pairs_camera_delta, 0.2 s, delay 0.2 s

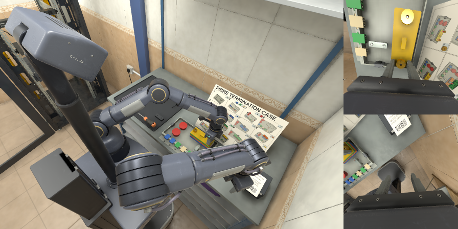R 215 255 644, -2 65 76, 30 73 -61, 56. L 223 149 977, -3 65 76, 65 -56 51, 34. Base. Camera 902, 2 -65 -76

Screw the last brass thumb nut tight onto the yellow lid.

R: position x=+0 y=+0 z=+0 | L: position x=+1 y=+0 z=+0 rotation rx=+0.8 ry=-10.3 rz=-12.4 grip=-20 | base forward=+0 left=+0 turn_left=+0.0
